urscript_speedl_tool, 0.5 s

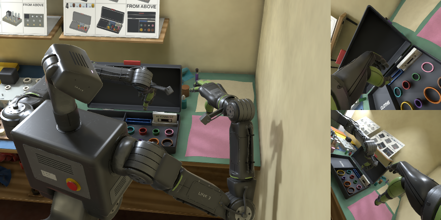R 86 842 1058, -25 83 49, -38 -55 74, 96, tips 15 -12 123, 21 106 124, 4 106 125, -13 107 122, -28 104 102. L -112 1008 1276, -21 98 4, -29 -2 -96, 29, tips 15 -25 125, 21 -69 125, 4 -69 125, -13 -69 122, -28 -71 109. Base. Camera 1953, -2 63 77, 100 4 0

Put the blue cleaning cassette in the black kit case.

speedl(in_tool([0.000, 0.000, 0.000, 0.00, 0.00, 0.00]), a=5) # right
rq_move(0) # right
set_thumb([0.000, 0.000, 0.000]) # right
set_index([0.000, 0.000, 0.000]) # right
set_middle([0.000, 0.000, 0.000]) # right
set_ring([0.000, 0.000, 0.000]) # right
set_little([0.000, 0.000, 0.000]) # right
speedl(in_tool([-0.189, 0.037, 0.017, 0.09, 0.04, 0.12]), a=5) # left
rq_move(170) # left
set_thumb([0.000, 0.000, 0.000]) # left
set_index([0.000, -0.002, 0.000]) # left
set_middle([0.000, -0.002, 0.000]) # left
set_ring([0.000, -0.003, 0.000]) # left
set_little([0.000, 0.000, 0.000]) # left
set_base([0.000, 0.000, 0.000])
